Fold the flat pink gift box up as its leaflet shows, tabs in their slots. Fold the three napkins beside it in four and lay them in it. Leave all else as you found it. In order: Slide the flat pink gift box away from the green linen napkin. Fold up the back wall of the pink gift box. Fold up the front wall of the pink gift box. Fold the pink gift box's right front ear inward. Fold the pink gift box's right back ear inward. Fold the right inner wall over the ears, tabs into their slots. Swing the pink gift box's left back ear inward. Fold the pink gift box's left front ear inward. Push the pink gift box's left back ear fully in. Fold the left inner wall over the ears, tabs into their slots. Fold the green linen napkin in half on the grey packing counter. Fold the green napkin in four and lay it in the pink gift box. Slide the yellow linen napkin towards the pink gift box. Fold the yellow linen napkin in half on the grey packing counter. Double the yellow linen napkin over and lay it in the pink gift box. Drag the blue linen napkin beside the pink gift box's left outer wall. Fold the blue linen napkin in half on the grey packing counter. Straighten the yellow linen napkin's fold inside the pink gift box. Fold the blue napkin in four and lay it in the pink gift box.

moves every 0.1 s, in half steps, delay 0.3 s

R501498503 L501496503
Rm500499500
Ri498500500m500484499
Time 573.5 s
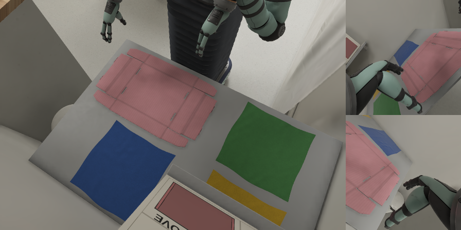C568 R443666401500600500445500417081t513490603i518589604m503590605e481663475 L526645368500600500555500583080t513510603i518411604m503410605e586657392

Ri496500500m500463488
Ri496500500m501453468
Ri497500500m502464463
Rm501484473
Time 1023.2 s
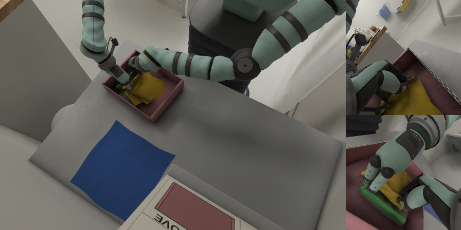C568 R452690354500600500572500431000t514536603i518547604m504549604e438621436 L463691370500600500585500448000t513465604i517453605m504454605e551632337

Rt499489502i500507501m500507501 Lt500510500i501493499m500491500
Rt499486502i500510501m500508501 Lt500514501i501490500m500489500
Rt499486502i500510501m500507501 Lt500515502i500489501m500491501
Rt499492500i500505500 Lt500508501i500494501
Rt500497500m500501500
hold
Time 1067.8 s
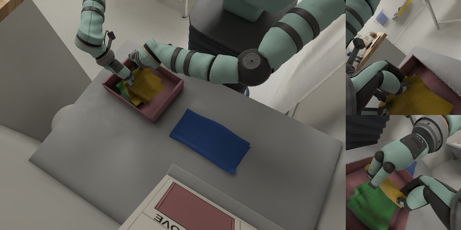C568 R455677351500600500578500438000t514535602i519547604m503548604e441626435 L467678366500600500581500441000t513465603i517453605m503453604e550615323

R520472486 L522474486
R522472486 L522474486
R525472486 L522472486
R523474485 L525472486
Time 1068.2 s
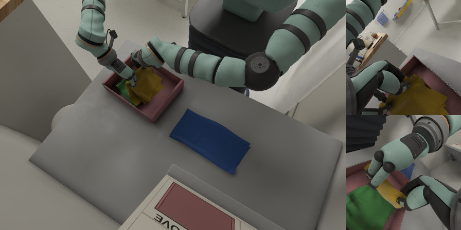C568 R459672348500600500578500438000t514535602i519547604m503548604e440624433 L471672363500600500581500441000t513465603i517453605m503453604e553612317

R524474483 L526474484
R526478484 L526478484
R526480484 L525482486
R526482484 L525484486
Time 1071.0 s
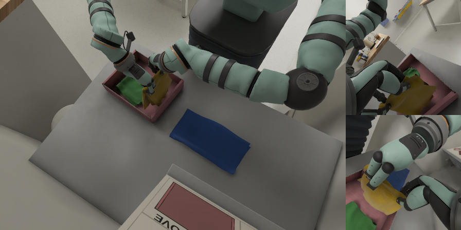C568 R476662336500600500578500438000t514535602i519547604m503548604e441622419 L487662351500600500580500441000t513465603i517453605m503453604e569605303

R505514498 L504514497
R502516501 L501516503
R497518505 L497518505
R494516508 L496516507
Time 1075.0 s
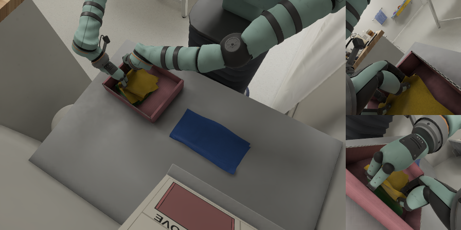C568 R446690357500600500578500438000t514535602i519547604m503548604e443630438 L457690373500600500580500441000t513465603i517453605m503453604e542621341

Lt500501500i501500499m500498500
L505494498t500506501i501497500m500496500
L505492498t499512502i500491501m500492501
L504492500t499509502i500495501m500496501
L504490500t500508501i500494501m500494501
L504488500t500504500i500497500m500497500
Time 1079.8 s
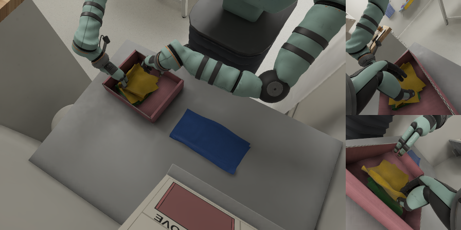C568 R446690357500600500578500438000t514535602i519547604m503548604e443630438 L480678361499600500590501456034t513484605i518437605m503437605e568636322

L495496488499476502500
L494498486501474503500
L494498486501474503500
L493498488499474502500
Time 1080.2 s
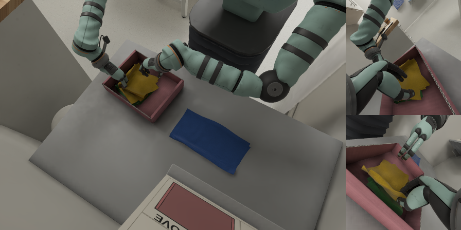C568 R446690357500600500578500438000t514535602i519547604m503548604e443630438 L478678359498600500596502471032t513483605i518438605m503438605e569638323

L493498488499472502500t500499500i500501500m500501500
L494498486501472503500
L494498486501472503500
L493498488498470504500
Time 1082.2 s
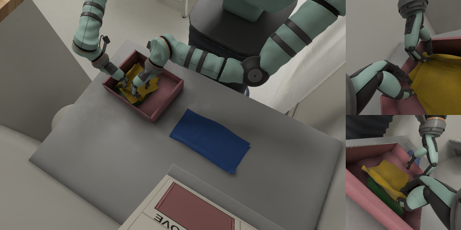C568 R446690357500600500578500438000t514535602i519547604m503548604e443630438 L467684345493600493574510566029t513482605i518440605m503440605e559641338

L503498499500498500500
hold
hold
L500508500508500493500e485484495
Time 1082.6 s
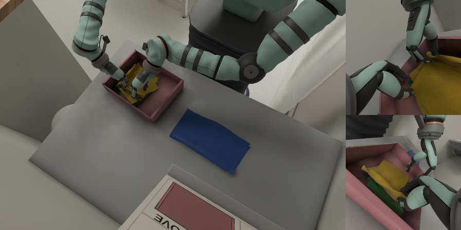C568 R446690357500600500578500438000t514535602i519547604m503548604e443630438 L466685344492599492569511572027t513481605i518441605m503441605e557640339

L497520501516500486500e475472492
L498518499516500486500e478474496
L501512498512500488500e483480498
L503508499e488486497
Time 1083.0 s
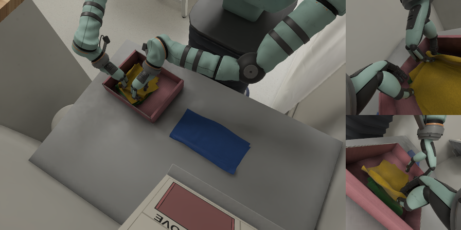C568 R446690357500600500578500438000t514535602i519547604m503548604e443630438 L466687344497600497569505572027t513481605i518441605m503441605e555637338

L503504499e493490496
L503500499e496494498
hold
hold
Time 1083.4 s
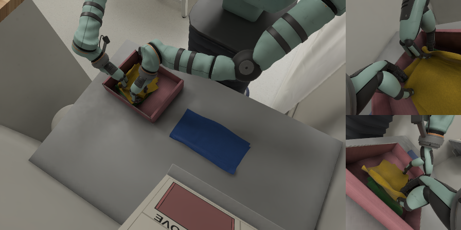C568 R446690357500600500578500438000t514535602i519547604m503548604e443630438 L466691344504600504569495572027t513481605i518441605m503441605e552634338

Lt499497500i500502500m500502500
Lt500495499i500503499
Lt500498500i500502500m500502500
Lt500498500i500501500
Lt500494499i500503500m500502500
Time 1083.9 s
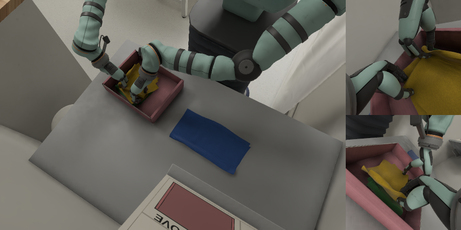C568 R446690357500600500578500438000t514535602i519547604m503548604e443630438 L466691344503600504569495572025t513479605i518442605m503442605e552634337

Lt500499500i500501500m500501500
Lt500496499i500503499m500502499
Lt500500501i500501500m500502500
Lt500499500m500501500
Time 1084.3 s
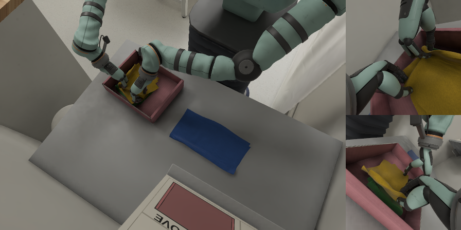C568 R446690357500600500578500438000t514535602i519547604m503548604e443630438 L466691344503600504569495572016t513474604i518446605m503445605e552634337

Lt500495499i500503500m500502500
Lt499500500i500500501m501500500
Lt500496499i500502500m500502500
Lt501492498i500505498m500503499
Lt501488496i500507497m500505498
Lm500504499
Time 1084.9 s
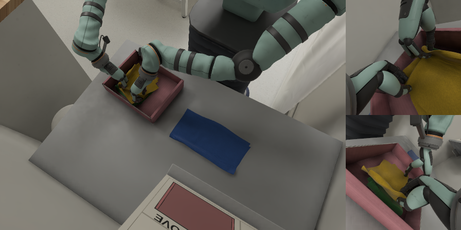C568 R446690357500600500578500438000t514535602i519547604m503548604e443630438 L466691344503600504569495572013t513472604i518447605m504446605e552634337

Li500503499
hold
Lt500496499
Li499503499
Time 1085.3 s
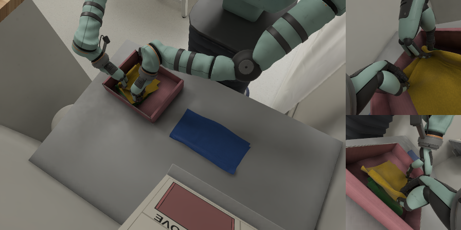C568 R446690357500600500578500438000t514535602i519547604m503548604e443630438 L466691344503600504569495572000t513463601i518452603m504451604e552634337

Li499504499m500501500
Lt501496499
Lm500502500
Lt501495499i500505499
Lt501495498
Lt501494498
Li500506498m500501499
hold
Lm500501500
L503494499499500502500
L501490498496500503500e495488493
L501490498496500503500e494484490
L499488497496500503500t501493497e494486490
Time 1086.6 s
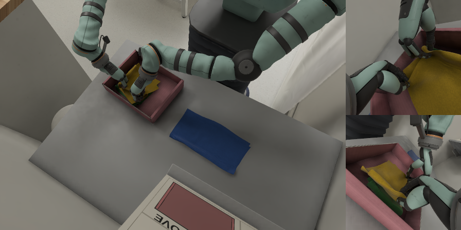C568 R446690357500600500578500438000t514535602i519547604m503548604e443630438 L466691344503600504569495572000t513463602i518452604m504454604e552634337

L499488497496500505500e495488491
L500488496496500505500e495488491
L500488496496500505500e495486491
L500490496496500505500e495488493
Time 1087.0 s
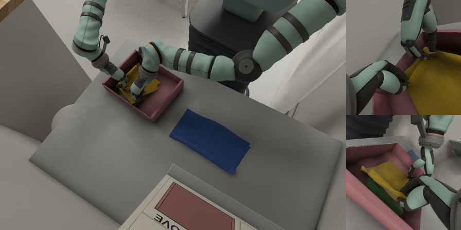C568 R446690357500600500578500438000t514535602i519547604m503548604e443630438 L465689343501600501569499573000t514463602i518452604m504454604e551631335

L501492498e496492498
hold
hold
hold
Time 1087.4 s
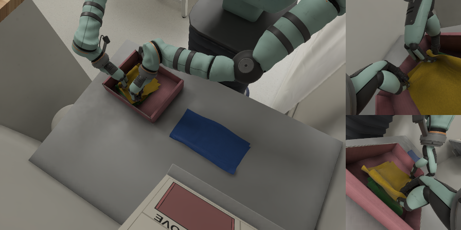C568 R446690357500600500578500438000t514535602i519547604m503548604e443630438 L465688342498600497569503572000t514463602i518452604m504454604e551629333

L501500498496500503500
L498504495495500506500e494492499
L498508495494500508500e492488498
L498508495495500506500e493492501
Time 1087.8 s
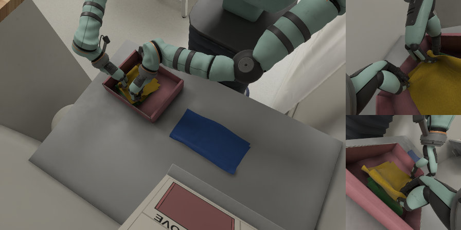C568 R446690357500600500578500438000t514535602i519547604m503548604e443630438 L464688342497600496569505572000t514463602i518452604m504454604e550629333

L501504498496500503500e494492504
Ri498491497 L502500501e493492501
Rt500508498i499494498m500498500 L502498501t500497499i500504499e496494500
Rt500498501i499501500m500502501 Lt500505501i500499500m500496501e497498501
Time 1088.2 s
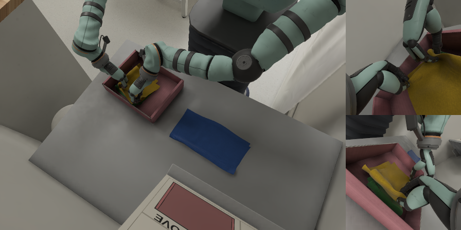C568 R446690357500600500578500438000t514535602i519547604m503548604e443630438 L463690341493599492568510572000t514463602i518452604m504454604e549627333

R503494499t499491502i500505501m500505501 L504496502t499511502i500496501m500494501
Rm500504501 L505494503m500495501
R504494500t499489502i500507501m500506501 Lt499510502i500494501m500494501
R505492498t500496500i500503500m500502500 L504492502t500505500i500497500m500497500
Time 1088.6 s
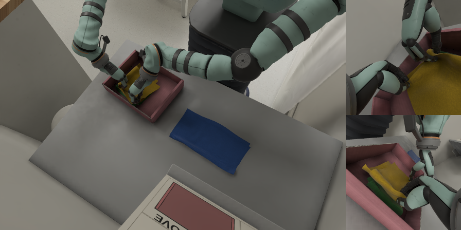C568 R446690357500600500578500438004t513533603i518549605m503550605e443630438 L463690341493599492568510572003t513467603i518451604m504451605e549626333

R504490500t500495500i500505500m500504500 L504488502t500504500i500496500m500496500
R504488502i500503500 L504486502i500498500m500498500e495486496
R502484501 L505484503e495484493
R502482501 L505478503
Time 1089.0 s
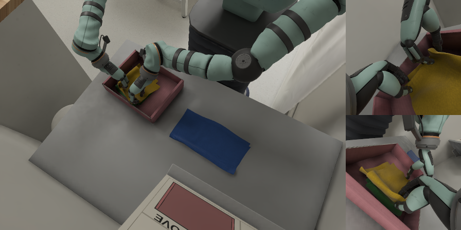C568 R446689357500600500578500438018t512524604i518555605m503554605e442629438 L464689341493599492568510572017t512476604i518446605m504446605e549626332

R502478501 L510472498
R503470499 L516466495t500501500i500499500m500499500
R505464498 L521462494
R507462499m500501500 L521460494t500502500i500498500m500498500
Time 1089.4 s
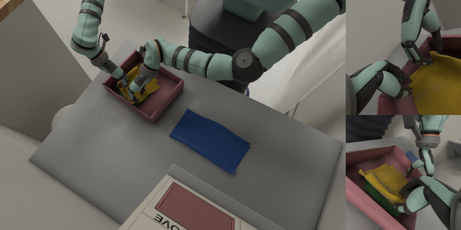C568 R446685357500600500578500438023t512522604i518557605m503557605e442628439 L465685341493599492568510572019t512477604i518445605m504445605e549623330

R508464497 L521460497
R509468495 L520466501
R505478498 L512480499
L505492498
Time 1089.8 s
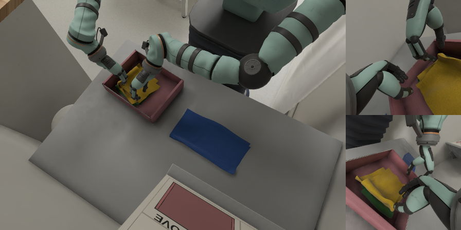C568 R447678356500600500578500438023t512522604i518557605m503557605e440624440 L469677340493599492569510572023t512478604i518443605m504443605e552621324

hold
hold
hold
Le512530512
L503496504e523566529
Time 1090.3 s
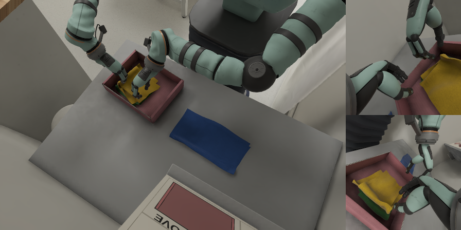C568 R448676356500600500578500438023t512522604i518557605m503558605e439623440 L470675340493599492568510572023t512479604i518443605m504442605e553621323

L504498502e527578545
L502498501499500502500e525574554
Le521566562
Le516556563
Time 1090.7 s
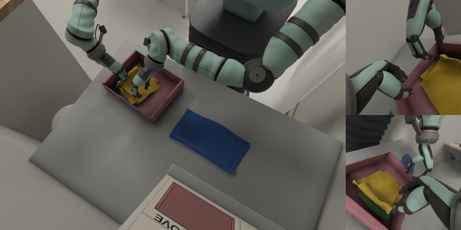C568 R448676356500600500578500438023t512522604i518557605m503558605e439623440 L470675340493600493569510572023t512479604i518443605m504442605e557632328

L504498500e508532542
L504498500e504510515
hold
hold
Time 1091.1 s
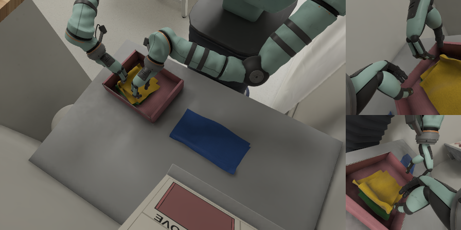C568 R448676356500600500578500438023t512522604i518557605m503558605e439623439 L470675340493600493569510572024t512479604i518443605m504442605e561644340

hold
Le501512521
Le503520535
hold
hold
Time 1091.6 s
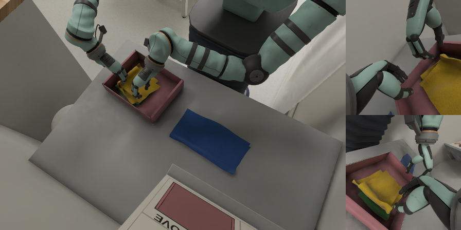C568 R448676356500600500578500438023t512522604i518557605m503558605e439623439 L470675340493599492569511572024t512479604i518443605m504442605e561645342

hold
R512494488t500499500i500501500 L513498495500506500500
R521492479m500501500 L526496493501514498500t500501500i500499500m500499500e525504472
R526490475i500501500 L534496490501518498500e531504464
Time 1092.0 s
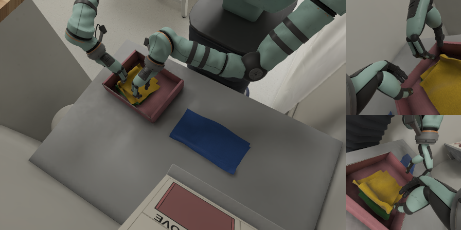C568 R448676356500600500578500438023t512522604i518557605m503558605e439623439 L470675340493599492569511572024t512479604i518443605m504442605e562647345

R529490472500502500500t501499500i500501500 L535496488501518498500i500499500
R532490471 L537496487501520498500
R533490469t500498500i500501500m500501500 L539496488501522498500t501501500i500499500m500499500
R534490468i500501500 L540498486501524498500
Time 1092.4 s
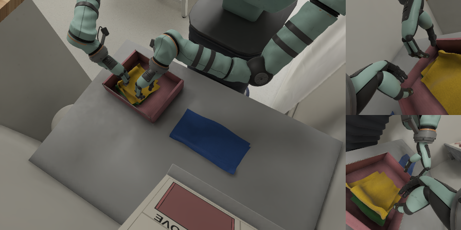C568 R452675352500600500578500438025t512521604i518558605m503558605e439624435 L475675338493600493576510565025t512479604i518442605m503442605e569648338

R536492467i500502500m500502500 L544498484503526499500t500502500i500499500m500499500
R540492464500502500500t500499500i500501500 L545498482504526497500m500499500
R541492462t500499500i500501500 L547496481502526496500i500499500m500499500
R542494460 L548496479502528496500
